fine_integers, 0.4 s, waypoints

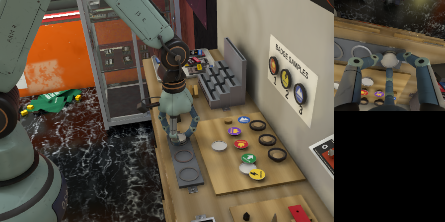R 394 66 30, 0 0 -100, 31 95 0, 38, tips 0 -26 146, 23 14 146, -24 14 146. Base. Camera 315 -736 629, 6 84 -54, 99 -12 -9
39364,6636,2974,-4975,-30977,47,3773,0,-2582,14643,2331,1374,14649,-2404,1378,14625,0,0,0

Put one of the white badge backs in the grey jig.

39362,6740,2636,-4978,-30990,42,3437,0,-2465,14600,2113,1249,14649,-2153,1244,14628,-13,23,0
